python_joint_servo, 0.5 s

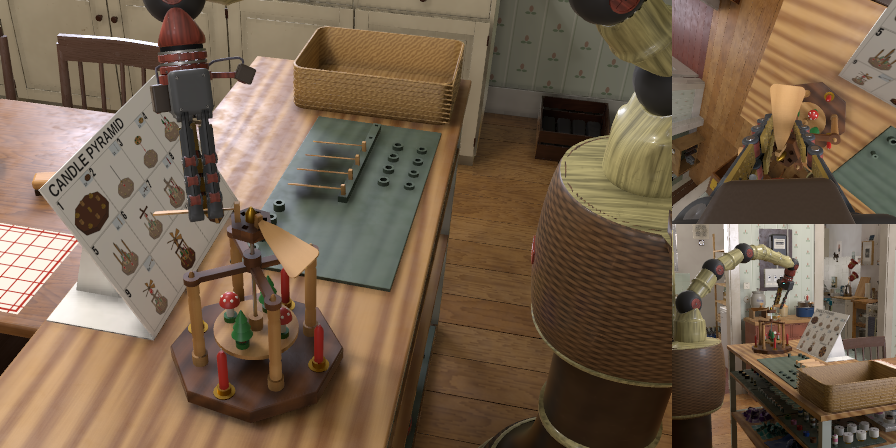R joints -26 44 12 48 24 78 -12, 683 438 299, -19 34 -92, 49 -78 -39, 31. Torso joints 310. Base. Camera 308 1301 907, 17 -80 -57, -97 -22 2
arm.servo_j([-0.451, 0.769, 0.218, 0.829, 0.412, 1.365, -0.202])
arm.gripper.move(0.031)
torso.move(0.310)
base.move(0.000, 0.000, 0.000)

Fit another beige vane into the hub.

arm.servo_j([-0.446, 0.823, 0.198, 0.787, 0.418, 1.413, -0.179])
arm.gripper.move(0.044)
